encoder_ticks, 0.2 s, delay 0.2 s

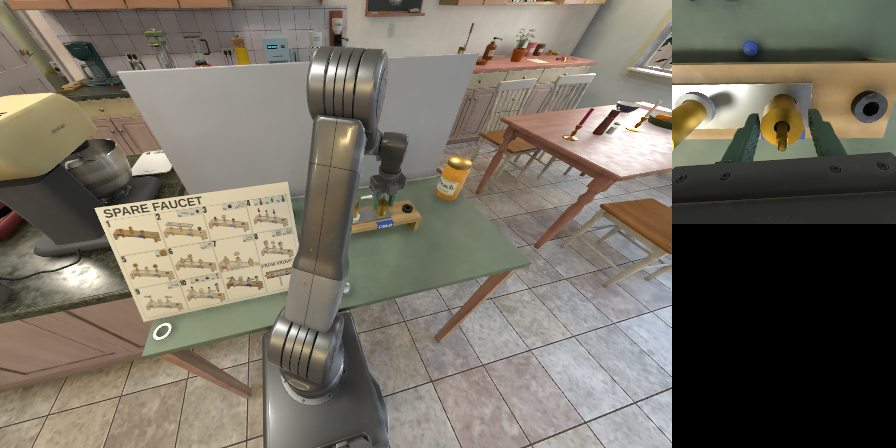R joints 32 39 79 0 61 143, 476 -335 125, 1 0 -100, 8 -100 0, 51. Torso joints 540. Base. Head -14 46. Camera -90 -21 662, 68 -16 -72, -24 -97 0
2411,2494,2948,2052,2744,3679,51,540,0,0,2048,1892,2568

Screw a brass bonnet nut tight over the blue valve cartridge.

2409,2495,2947,2048,2747,3131,51,540,0,0,2048,1892,2568
